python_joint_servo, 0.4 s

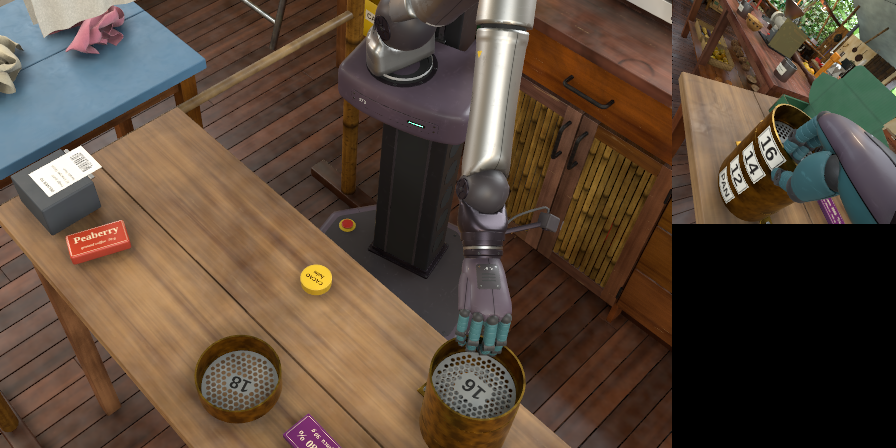R joints -64 40 -27 103 -3 -13 21, 513 406 141, 27 14 -95, 80 53 30, 0, tips 15 40 124, 21 57 125, 5 51 125, -13 51 122, -27 53 109. Torso joints 721. Camera 1179 531 1212, -54 -32 -78, -53 85 1
arm.servo_j([-1.126, 0.705, -0.467, 1.795, -0.044, -0.229, 0.366])
arm.gripper.move(0.000)
arm.move_thumb(0.015, 0.040, 0.124)
arm.move_index(0.021, 0.057, 0.125)
arm.move_middle(0.005, 0.051, 0.125)
arm.move_ring(-0.013, 0.051, 0.122)
arm.move_little(-0.027, 0.053, 0.109)
torso.move(0.721)

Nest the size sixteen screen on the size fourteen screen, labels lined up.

arm.servo_j([-1.131, 0.649, -0.475, 1.795, -0.054, -0.177, 0.354])
arm.gripper.move(0.026)
arm.move_thumb(0.015, 0.023, 0.124)
arm.move_index(0.021, 0.073, 0.125)
arm.move_middle(0.005, 0.065, 0.124)
arm.move_ring(-0.013, 0.067, 0.122)
arm.move_little(-0.027, 0.072, 0.109)
